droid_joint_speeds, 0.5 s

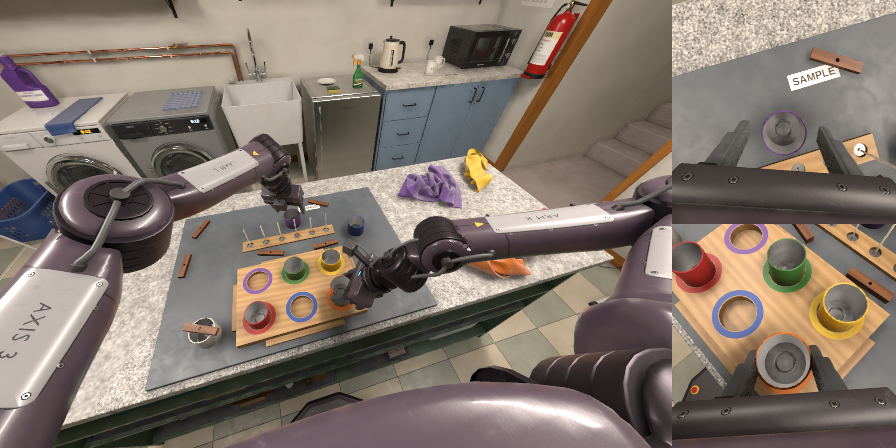R joints 99 67 -121 138 -35 -22 -85, 386 -106 76, 37 44 -82, 77 -63 0, 55. L joints 95 -7 -121 39 -54 17 -55, 699 -20 80, 32 -12 -94, -36 -93 0, 76. Torso joints 749. Base. Camera 133 -23 599, 65 -18 -74, -26 -96 0

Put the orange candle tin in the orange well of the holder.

[-0.05, -0.03, -0.02, -0.03, 0.05, -0.03, -0.04, 0.59, -0.08, -0.03, -0.03, -0.07, 0.05, -0.01, -0.01, 0.31, 0.000, 0.000, 0.000, 0.000]
